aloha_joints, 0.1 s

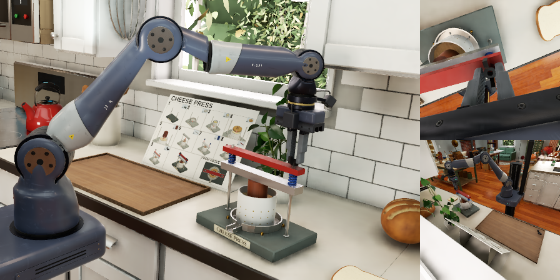R joints 44 47 44 0 89 -36, 476 -409 244, 0 -1 -100, -15 -99 1, 18. Torso joints 588. Base. Camera -503 -894 539, 77 59 -24, 62 -78 7
[0.775, 0.821, 0.768, -0.003, 1.547, -0.620, 0.16, 0.588, 0.000, 0.000, 0.000]

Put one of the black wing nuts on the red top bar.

[0.776, 0.822, 0.767, -0.001, 1.548, -0.233, 0.00, 0.588, 0.000, 0.000, 0.000]
